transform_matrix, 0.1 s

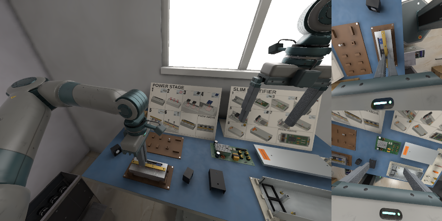R 473 -262 273, 0 0 -100, 0 -100 0, 128. L 400 144 76, 0 0 -100, -100 10 0, 8. Base. Camera 144 13 483, 84 13 -53, 15 -99 0
right matrix: 1.000 0.000 -0.002 0.473 0.000 -1.000 0.001 -0.262 -0.002 -0.001 -1.000 0.273; gripper: 0.128
left matrix: -0.096 -0.995 0.003 0.400 -0.995 0.096 -0.001 0.144 0.001 -0.003 -1.000 0.076; gripper: 0.008
base: 0.000 0.000 0.000

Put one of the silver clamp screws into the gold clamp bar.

right matrix: 1.000 0.000 -0.001 0.473 0.000 -1.000 0.000 -0.262 -0.001 0.000 -1.000 0.273
left matrix: -0.096 -0.995 0.004 0.400 -0.995 0.096 -0.001 0.144 0.001 -0.004 -1.000 0.069; gripper: 0.000
